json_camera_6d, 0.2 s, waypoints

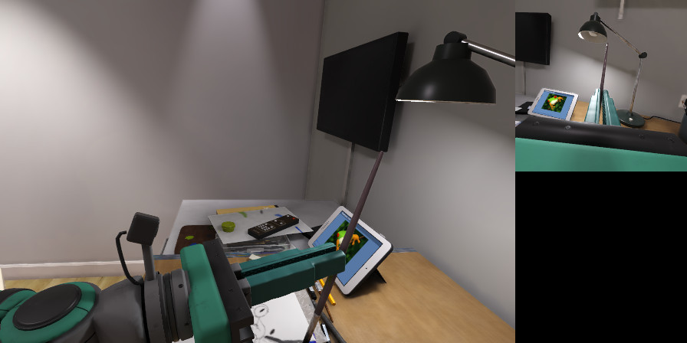R 86 104 322, 93 -15 32, 35 27 -90, 7. Camera 366, 5 -96 -27
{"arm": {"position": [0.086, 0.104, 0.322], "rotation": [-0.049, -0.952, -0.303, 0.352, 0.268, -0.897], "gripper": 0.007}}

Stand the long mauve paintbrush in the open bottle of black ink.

{"arm": {"position": [0.083, 0.129, 0.329], "rotation": [-0.023, -0.955, -0.294, 0.353, 0.268, -0.897], "gripper": 0.000}}
